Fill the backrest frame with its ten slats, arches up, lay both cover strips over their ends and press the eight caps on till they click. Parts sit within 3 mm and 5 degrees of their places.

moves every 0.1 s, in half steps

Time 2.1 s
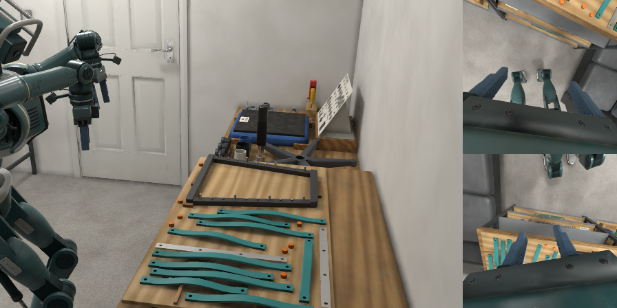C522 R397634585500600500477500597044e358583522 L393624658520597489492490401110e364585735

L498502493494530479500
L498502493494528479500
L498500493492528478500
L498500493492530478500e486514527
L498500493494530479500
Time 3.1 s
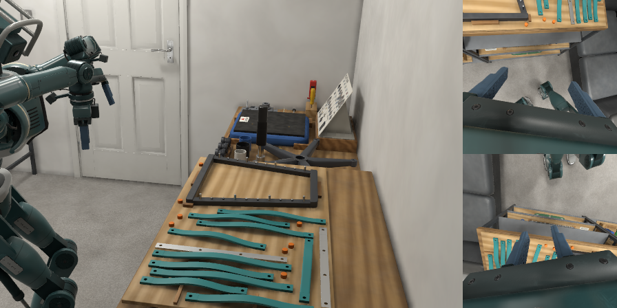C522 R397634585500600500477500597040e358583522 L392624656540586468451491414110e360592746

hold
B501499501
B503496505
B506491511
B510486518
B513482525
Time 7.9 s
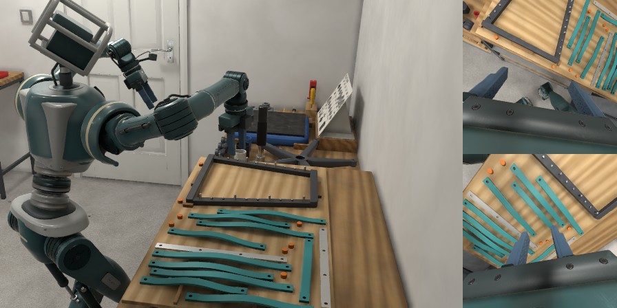C522 R510639592506599510568489572040e470590521 L436625667551586494505490401110e361592725

R558536436508596506500e487530474
R553542435508598509500e488528477
R549546434508598509500e488532477
R544550430505596509500e490530481
R539554431504592511500e493532484
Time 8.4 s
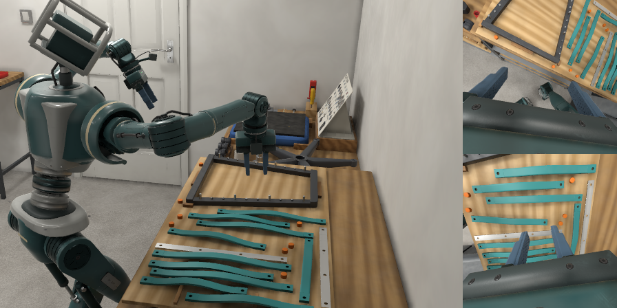C522 R524650575507599511600494493040e467598515 L436625666551586494505490401110e361593725

R533558434504590511500e494534485
R528562438502588510500e497536487
R523562441502586510500e496532489
R517562444500580510500e495528491
R515562447500574510500e498530493
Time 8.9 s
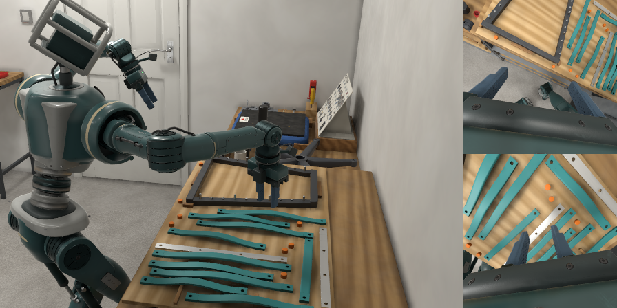C522 R531666559505600508566503425040e466607512 L436625666551586494505490401110e361592725

R511558452498570509500e499528494
R507554457496564507500e503528497
R505552463495558506500e500522497
R504548467496552505500e501520498
R501542470496546505500e501520498
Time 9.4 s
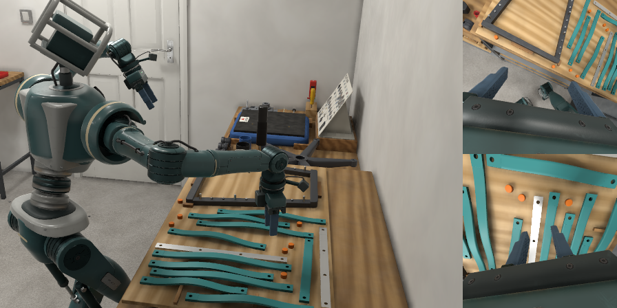C522 R533680548502600503515503401040e466613511 L436625667551586494505490401110e361593725

R500534474496538505500e503518500
R499530479497532503500e498510499
R498524483496526502500e498506499
R497518487496520502500e498506499
R501510493499512502500e500504500
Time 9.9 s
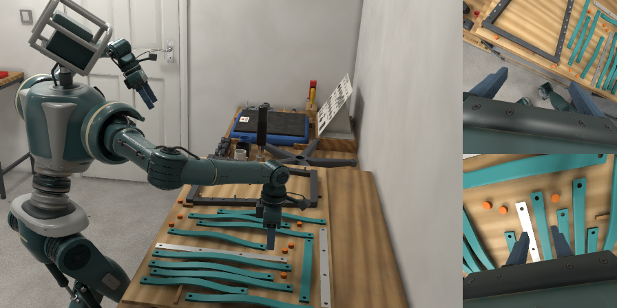C522 R533688543500600500487500401040e466617511 L436625666551586494505490401110e361592725

R501506496500506500500e498504499
R500502500
hold
hold
hold
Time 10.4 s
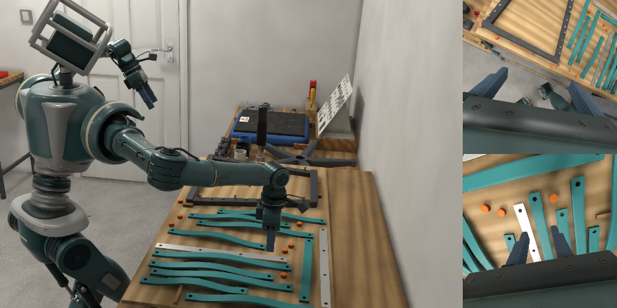C522 R533688542500600500484500401040e466617511 L436625666551586494505490401110e361592725

R486502501
R468504505
R438506509
R416510514
R401512514
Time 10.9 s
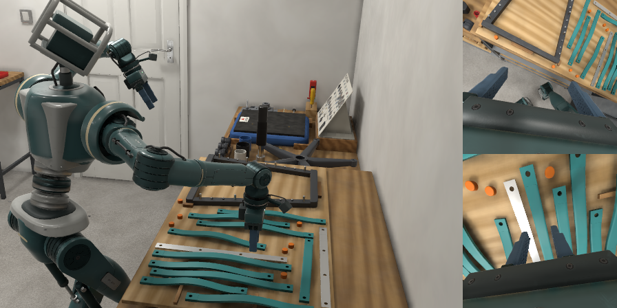C522 R519690545500600500484500401040e459615507 L436625666551586494505490401110e361592725

R396516516499498502500e441488475
R405524515
R422532513
R448538507502500501500
R475538503
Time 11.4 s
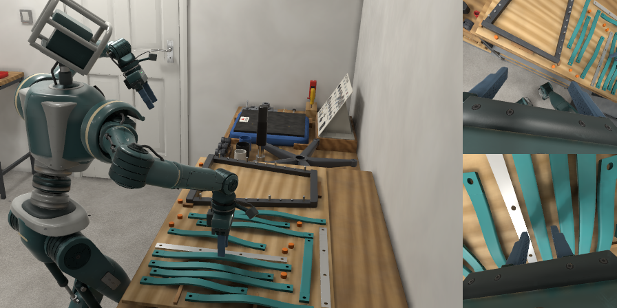C522 R499698547500600500485500401040e447612502 L436625666551586494505490401110e361592725

R492536501
R499532502
R500518500
hold
hold
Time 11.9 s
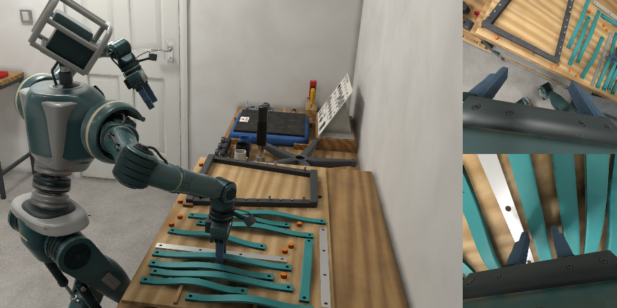C522 R498703547499600500485500401040e449612503 L436625666551586494505490401110e361592725

R502500501500500500460
hold
hold
hold
hold
hold
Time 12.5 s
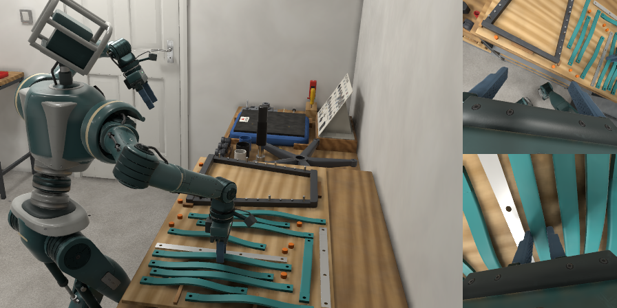C522 R498703548499600500485500401026e450612503 L436625666551586494505490401110e361592725

R500482500
R500464500e479502494
R498444506500498500500
R498434519500494500500
R496446543500486500500
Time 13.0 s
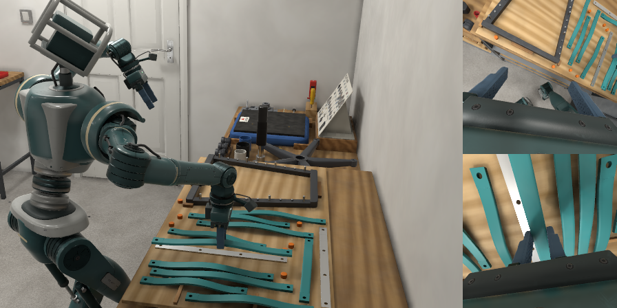C522 R498691550500600500488500401026e446611502 L436625666551586494505491401110e361593725

R494470570499478502500
R493488597499470502500
R491496612500466500500
R490500616502462501500
R490500616502460501500
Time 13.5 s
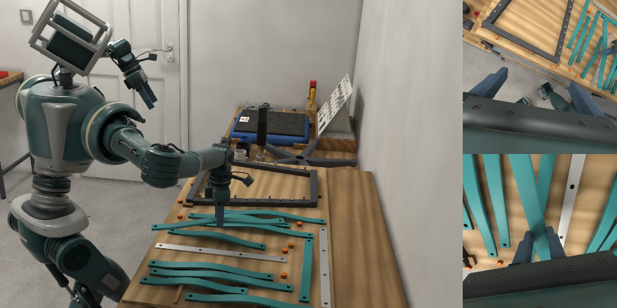C522 R496688577499600499518499402026e463614509 L436625666551586494505491401110e361593725

R490500616500460500500
R489500615501462498500
R489500615501462498500
R491500615502460501500
R491500615500460500500e574522602
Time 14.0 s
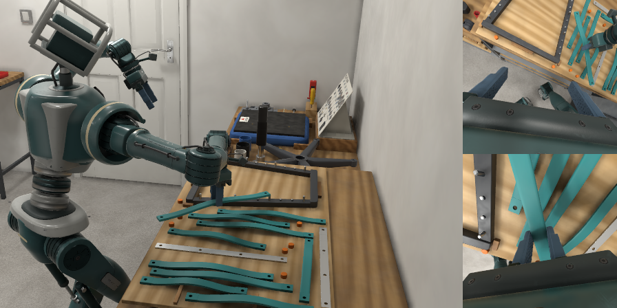C522 R493689606499600499551500414026e486623530 L436625666551586494505491401110e361593725

R490498613500460500500
R490498613501460498500
R488500612502460501500
R490500613502460501500
R490500613500460500500
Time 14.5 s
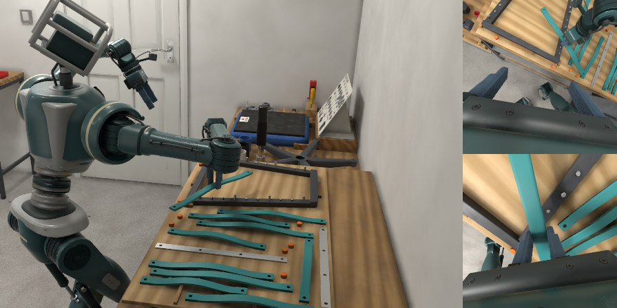C522 R490689636499600499579500438026e499627559 L436625666551586494505491401110e361592725

R490500613501460498500
R490498616503462500500
R490498616503462500500
R490498616501462498500
R490502613501464498500e480494610
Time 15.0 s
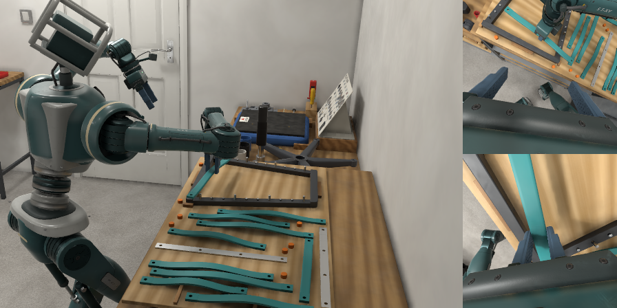C522 R488689666500600499595500469026e500630589 L436625666551586494505491401110e361592725

R492504605500466500500e473494602
R496510577501476498500
R498516547503486500500
R499514520
hold
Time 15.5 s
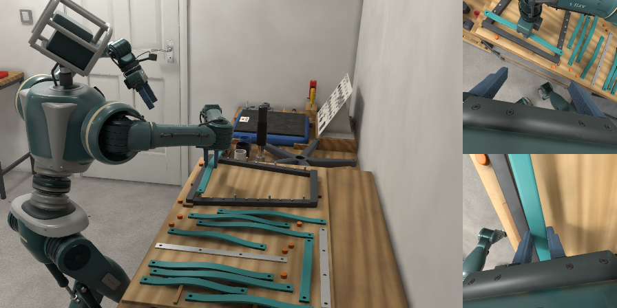C522 R486691681500600500599500485026e495630606 L436625666551586494505491401110e361593725

hold
hold
R501502498
R501506498
R501510498
R500510497500498500500
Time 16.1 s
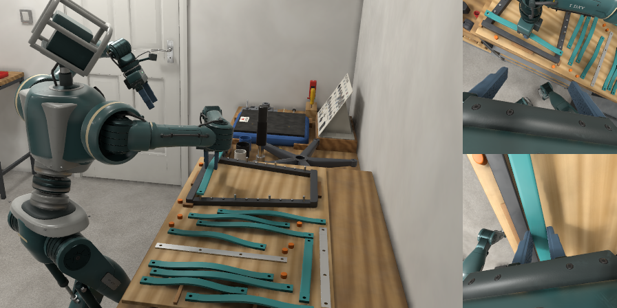C522 R486693681500600500599500485026e495631606 L436625666551586494505490401110e361593725

R498512499
R500514500
R500514500
R501512498
R501512498
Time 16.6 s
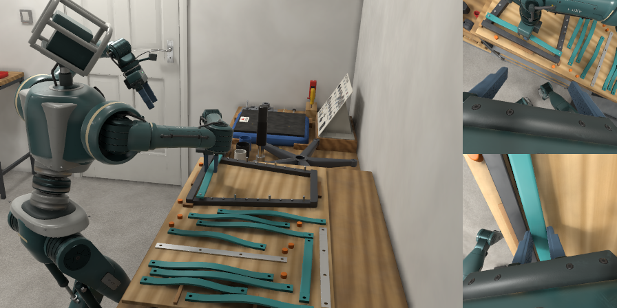C522 R486696680500600500599500485026e494632606 L436625666551586494505490401110e361593725

R502510501
R502512501
R501510498
hold
R501502498
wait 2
